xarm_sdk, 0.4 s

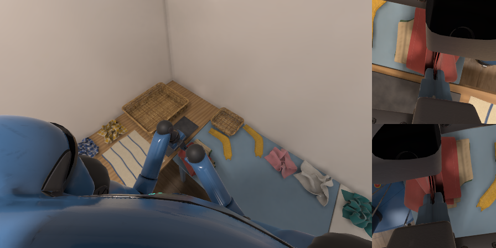R 364 47 978, 30 5 -95, 86 -44 25, 4. L 401 116 974, 10 -35 -93, -86 44 -25, 4. Base. Camera 98 17 1690, 54 15 -83, 27 -96 0
right.set_servo_cartesian([364.5, 46.8, 978.1, 165.3, -10.3, 65.8])
right.set_gripper_position(37)
left.set_servo_cartesian([400.8, 115.6, 974.3, -164.8, -14.8, -120.7])
left.set_gripper_position(35)
base.move(0.0, 0.0, 0.0)

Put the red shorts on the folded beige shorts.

right.set_servo_cartesian([407.3, 44.7, 949.8, 171.6, -12.9, 64.0])
right.set_gripper_position(24)
left.set_servo_cartesian([443.7, 113.4, 948.9, -172.0, -12.8, -119.6])
left.set_gripper_position(0)
base.move(0.0, 0.1, 0.0)
